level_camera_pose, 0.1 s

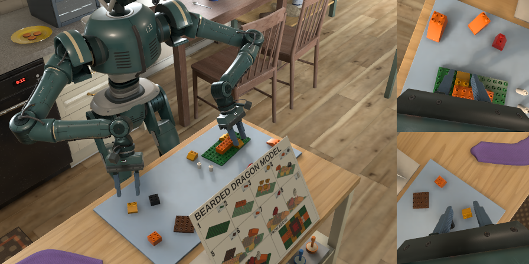R -261 973 947, 3 89 -45, -100 0 -8, 47. L 112 1042 1273, 31 91 -25, -62 0 -78, 40. Base. Camera 1088, -3 62 79, 100 4 0
R435743487503589455400500492047 L528760568531591475438500422040 B500500500

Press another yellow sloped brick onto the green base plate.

R434748491504590456401499489047 L534754571532591475439499421046
